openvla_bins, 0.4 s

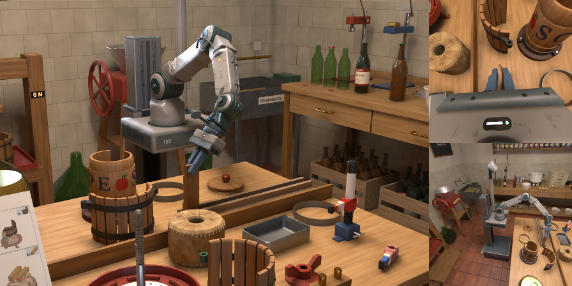R -73 79 1608, -53 84 -13, -57 -24 79, 12. Base. Camera 681, 0 -96 -27

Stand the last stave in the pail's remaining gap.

120 100 127 127 135 130 0 128 128 128
